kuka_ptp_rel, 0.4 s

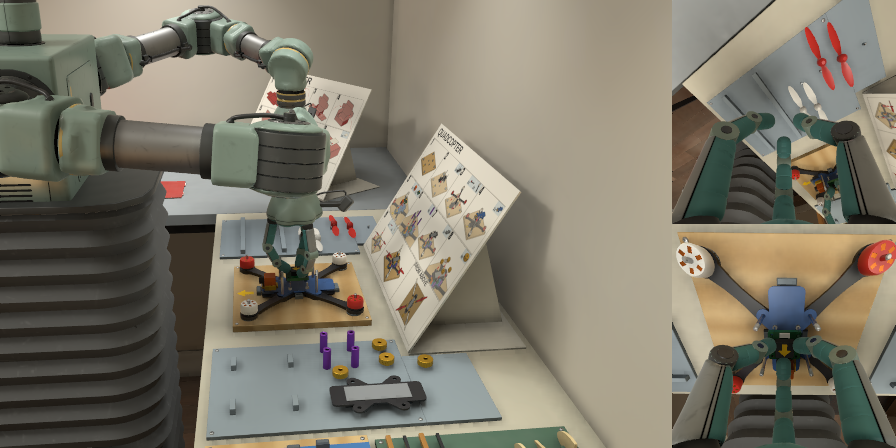R joints 87 13 -98 103 -125 98 0, 434 6 55, 0 0 -100, -49 -87 0, 20, tips 0 -19 146, 17 10 146, -13 7 144. L joints 105 57 -108 113 -115 98 22, 448 304 130, 0 0 -100, 100 -5 0, 25, tips 0 21 147, 18 -10 147, -18 -10 146. Torso joints 361. Base. Camera 364 -1097 572, 12 92 -37, 99 -12 2

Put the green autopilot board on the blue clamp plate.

R: PTP_REL {A1 0.00, A2 0.16, A3 -0.04, A4 -0.06, A5 0.03, A6 -0.07, A7 -0.19}
R: GRIP(5.0)
L: GRIP(25.6)
